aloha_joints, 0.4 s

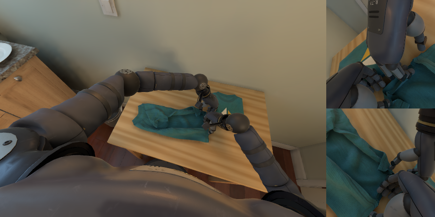R joints 4 34 -30 124 23 -82 22, 391 -166 819, -18 -6 -98, 92 34 -19, 41, tips 15 19 124, 21 74 125, 4 74 125, -12 75 121, -27 77 109. L joints 65 0 -93 63 87 -48 -34, 492 -148 814, 1 8 -100, 3 100 8, 25, tips 15 -27 124, 21 -67 125, 4 -66 125, -12 -67 122, -28 -69 109. Torso joints 737. Camera 115 14 1430, 48 11 -87, 22 -98 0
[1.140, 0.001, -1.629, 1.096, 1.514, -0.837, -0.596, 0.26, 0.015, -0.027, 0.124, 0.021, -0.067, 0.125, 0.004, -0.066, 0.125, -0.012, -0.067, 0.122, -0.028, -0.069, 0.109, 0.067, 0.597, -0.520, 2.165, 0.405, -1.427, 0.384, 0.42, 0.015, 0.019, 0.124, 0.021, 0.074, 0.125, 0.004, 0.074, 0.125, -0.012, 0.075, 0.121, -0.027, 0.077, 0.109, 0.737]

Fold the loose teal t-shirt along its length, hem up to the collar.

[1.169, 0.052, -1.596, 1.190, 1.511, -0.843, -0.538, 0.26, 0.015, -0.027, 0.124, 0.021, -0.067, 0.125, 0.004, -0.066, 0.125, -0.012, -0.068, 0.122, -0.027, -0.069, 0.110, 0.042, 0.683, -0.486, 2.250, 0.496, -1.341, 0.289, 0.42, 0.015, 0.019, 0.124, 0.021, 0.074, 0.125, 0.005, 0.075, 0.125, -0.013, 0.075, 0.122, -0.027, 0.077, 0.109, 0.736]
